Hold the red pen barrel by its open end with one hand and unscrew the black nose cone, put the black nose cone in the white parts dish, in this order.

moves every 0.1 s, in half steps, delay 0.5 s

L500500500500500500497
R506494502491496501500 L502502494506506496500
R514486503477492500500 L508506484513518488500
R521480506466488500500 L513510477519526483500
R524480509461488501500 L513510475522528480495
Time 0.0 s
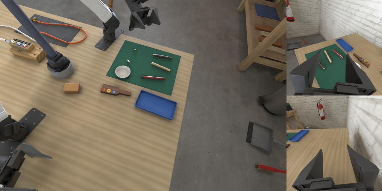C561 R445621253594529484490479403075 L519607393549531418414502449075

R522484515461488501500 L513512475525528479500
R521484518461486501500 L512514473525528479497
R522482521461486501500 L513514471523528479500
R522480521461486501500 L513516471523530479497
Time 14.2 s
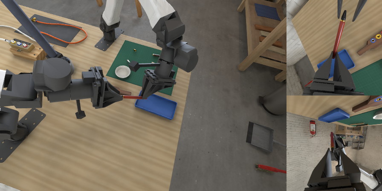C561 R493612310591527530464523590027 L509624312480581444456544578010

R506484496600556524500
R505486498600556524500
R503492499600558524500
R503494499595556524500
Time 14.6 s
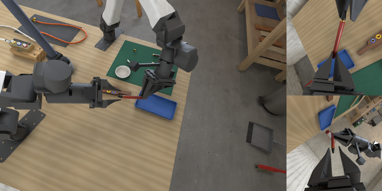C561 R493613310594531514502453588027 L509624312480581444456544578010

R503496497578544520500
R503494499555532514500
R501496503531518507500
R503496499516510504500
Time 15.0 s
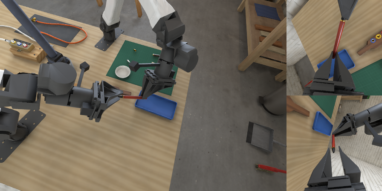C561 R493613310590543504539414531027 L509624312480581444456544578010

hold
hold
hold
R501498503502500501473
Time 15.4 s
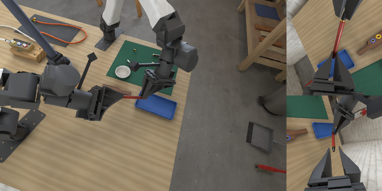C561 R493613310585552503551418477027 L509624312480581444456544578010

hold
hold
hold
hold
hold
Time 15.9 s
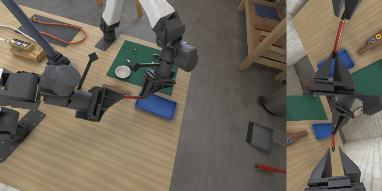C561 R493612310585553503551419472027 L509624312480581444456544578010

R503492499489492496500
R501490498471484492500
R498490499442466483500
R500490500419454477500
R499492502406446472500
R500492500402444471500
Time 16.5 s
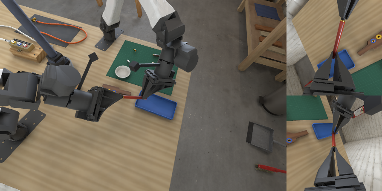C561 R493613310585553503552419472007 L509624312480580444456544578010

R499492502402442471500
R499492504402442471500
R500492506402442471500
R500492506400442472500
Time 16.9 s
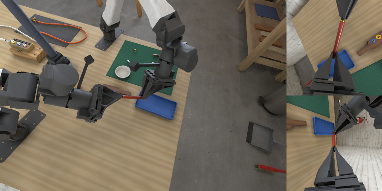C561 R492613310588547502546412513007 L509624311480580444456544578010

R499492508400442472500
R498492510401442472500
R498492510401442472500
R498492512400440472500
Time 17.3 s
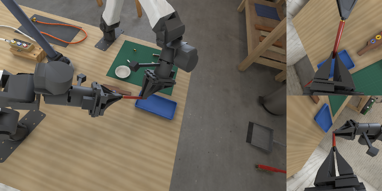C561 R493612309594534510513440579007 L509624311480580444456544578010

R498492512399440474500
R498492512399440474500
R498492512401442474500
R498494510399442474500
